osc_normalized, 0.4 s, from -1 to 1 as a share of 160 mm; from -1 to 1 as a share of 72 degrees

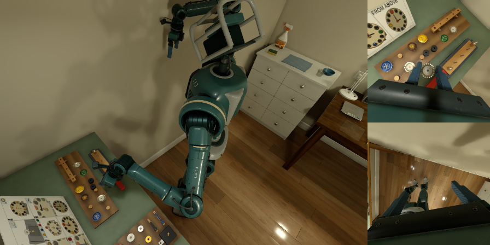R 328 -267 1274, 8 -2 -100, 0 -100 2, 110. L 405 429 951, 55 8 -83, 13 -99 -1, 35. Base. Camera 31 741 1810, 11 -67 -73, -95 -28 11

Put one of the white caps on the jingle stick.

[0.000, 0.000, 0.000, 0.000, 0.000, 0.000, -1.00, 0.280, -0.427, -0.041, -0.002, 0.001, -0.113, 0.46, 0.000, 0.000, 0.000]
